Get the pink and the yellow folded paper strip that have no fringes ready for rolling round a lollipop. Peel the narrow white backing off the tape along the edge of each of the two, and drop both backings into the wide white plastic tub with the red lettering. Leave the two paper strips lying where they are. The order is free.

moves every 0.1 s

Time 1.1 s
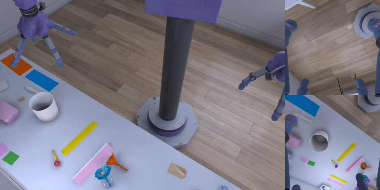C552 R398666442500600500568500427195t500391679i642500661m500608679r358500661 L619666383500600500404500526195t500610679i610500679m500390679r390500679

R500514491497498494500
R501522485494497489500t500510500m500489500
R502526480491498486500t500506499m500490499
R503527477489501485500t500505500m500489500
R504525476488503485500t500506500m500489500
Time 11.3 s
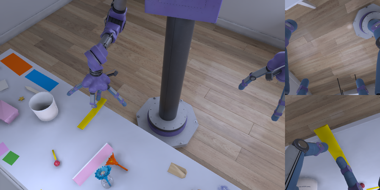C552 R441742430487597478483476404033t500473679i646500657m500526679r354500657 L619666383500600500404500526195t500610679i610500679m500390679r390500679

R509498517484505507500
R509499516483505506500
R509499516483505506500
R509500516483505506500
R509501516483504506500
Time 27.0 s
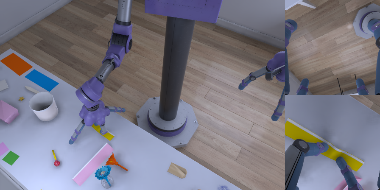C552 R446750396500600501563500422033t500473679i646500658m500526679r354500658 L619666383500600500404500526195t500610679i610500679m500390679r390500679

R507501490500479500500
R507501490500481500500m501502501
R506501491500483500500
R505501492499486500500
R503501495499490500500
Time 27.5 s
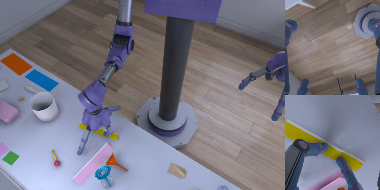C552 R449750391500600500584500446033t500473679i646500658m501526679r354500658 L619666383500600500404500526195t500610679i610500679m500390679r390500679

R502501498500495500500
Rm499502500
hold
hold
hold
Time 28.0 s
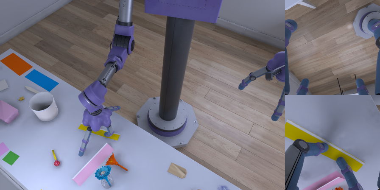C552 R450750391500600500585500448034t500474679i646500658m500527679r354500658 L619666383500600500404500526195t500610679i610500679m500390679r390500679

R502492499500502500500
R504484499500506500500t500502500m500498501
R508486497500515500500t500503498i499500501m500496498r502500502
R513495496500523500500t500504498i495500504m500494497r505500505
R516500494500527500500t500503500i500500499m500495500r500500499
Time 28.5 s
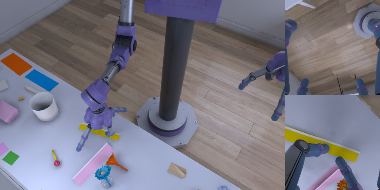C552 R454746389500600500569500428026t500477677i643500660m500523677r357500660 L619666383500600500404500526195t500610679i610500679m500390679r390500679

R517500494500529500500t500500501i500500499m500498500r499500499
R517499494500530500500t500501502i503500497m500499502r497500497
R517500494500529500500t500503501m500496501
R516500494500529500500t500504500
R516500495500528500500t500506500i501500500m500495500
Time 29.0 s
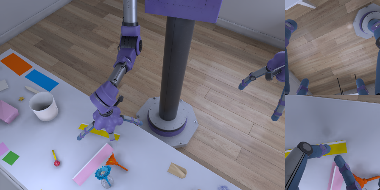C552 R463746386500600500521500402019t500481679i646500657m500519679r355500658 L619666383500600500404500526195t500610679i610500679m500390679r390500679

R513500496500522500500t500503499i499500501m500496498r501500501
R509500497500515500500t500505498i494500505m500493497r505500505
R504500498500508500500t500502499i498500501m500497499r499500500
Rt500503499i500500499m500495498r504500504
Ri501500499r504500503
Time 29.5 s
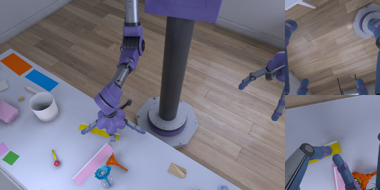C552 R466746385500600501501501400007t500486677i638500664m500513677r358500661 L619666383500600500404500526195t500610679i610500679m500390679r390500679

Rt500499500i507500494m500501500r498500498
R500501501500499500500t500498501i506500495m500504502
R501507501500497500500t500498502i506500495r491500492
R502512500500495500500i505500496r495500496
R501512500500496500500i505500496r495500496
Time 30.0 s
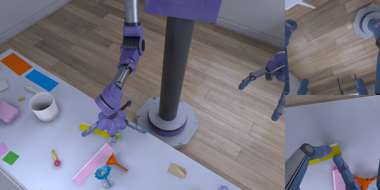C552 R467749385500600501506501400011t500484679i643500661m500516678r355500659 L619666383500600500404500526195t500610679i610500679m500390679r390500679

R500508500i505500496r498500498
R500505500
R500504500r499500499
Rm500500501r497500497
R500504501t500497500m500502501
R500504502500498500500t500496500m500503501
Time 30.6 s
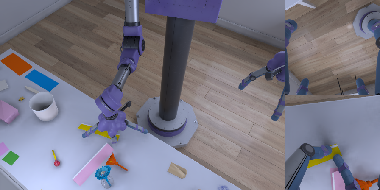C552 R467750385500600500507500400012t500484678i646500658m500516678r356500660 L620666383500600500404500526195t500610679i610500679m500390679r390500679

R500504503500497500500t500494500m500506501
R499503504500496500500t500494501m500507501
R499503504500495500500t500491501m500510501
R499503503500494500500m501509502
R498503503500493500500t500490502m501511502
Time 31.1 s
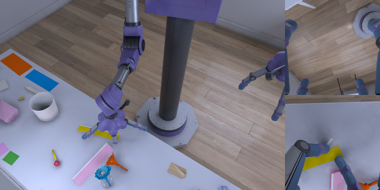C552 R466751386500600500516500401025t500477677i646500658m500522678r356500660 L619666383500600500404500526195t500610679i610500679m500390679r390500679

R498503504501493500500t500492502m501509502
R497503504501492500500t500491502m500511502
R497503503500491500500t500492502
R497501503500492500500t500492502m500510503
R498493502501495500500t500493502
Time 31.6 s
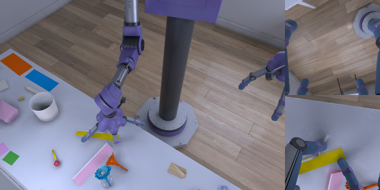C552 R465750388500600500530500405045t500467679i646500658m500532679r356500660 L619666383500600500404500526195t500610679i610500679m500390679r390500679

R499483501500498500500m500506502
R500473502499499500500t500503500m500499500
R501470504499499499500t500506499m500494499
R501475506498498498500
R501482508497497498500t500503499m500495499
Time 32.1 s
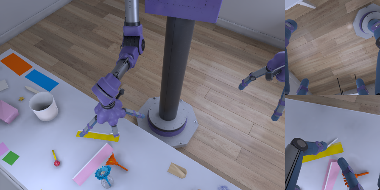C552 R465737390501600497533497406041t500470679i646500657m500531680r356500660 L619666383500600500404500526195t500610679i610500679m500390679r390500679

R500491506498498499500
R500497502
hold
R500500500500500500500
hold
R500501500t500504500m500497500r498500498
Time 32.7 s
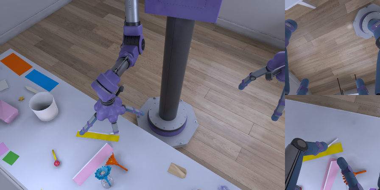C552 R465736390502600495534495406038t500471679i646500657m500529679r356500660 L619666383500600500404500526195t500610679i610500679m500390679r390500679

R501504499500497500500t500503499i498500502m500495498r499500499
R502507497501495500500t500504500i500500499m500495500r498500498
R502508497501494501500t500501500i500500499m500499499
R501507496501493501500t500503499i498500502m500496498r499500499
R502508497501493501500t500504500i503500497m500496500r497500497
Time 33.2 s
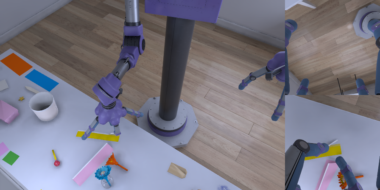C552 R466739389501600497544497410027t500476678i642500661m500523677r358500661 L619666383500600500404500526195t500610679i610500679m500390679r390500679

R501508497501494501500t500509500i504500496m500492501
R502508497501494500500t500501500i503500497m500499500r497500497
R502508496501493500500t500503500i504500497m500497500r496500496
R502508496501493501500m500497499r496500496
R502508497500494501500t500505499i500500499m500494498r499500499
